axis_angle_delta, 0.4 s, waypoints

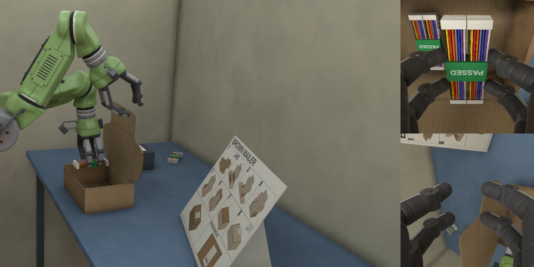R 540 -219 353, 62 1 -78, -78 0 -62, 29, tips 18 -23 147, 18 22 147, -18 22 147, -18 -22 147. L 518 37 116, 14 0 -99, 0 100 0, 38, tips 19 26 146, 18 -28 146, -18 -27 147, -18 27 147. Base. Camera 75 -1370 603, 50 83 -25, 86 -50 9

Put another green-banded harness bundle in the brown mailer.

right position: 0.0 0.0 0.0; gripper: 2.9; thumb: 0.0 0.0 0.0; index: 0.0 0.0 0.0; middle: 0.0 0.0 0.0; ring: 0.0 0.0 0.0
left position: 1.6 0.0 -6.8; rotation: -0.51 -0.85 0.11 0.1; gripper: 2.3; thumb: 0.0 -1.3 -0.4; index: 0.0 2.1 -0.6; middle: 0.0 2.2 -0.7; ring: 0.0 -2.1 -0.7
base: 0.0 0.0 0.0
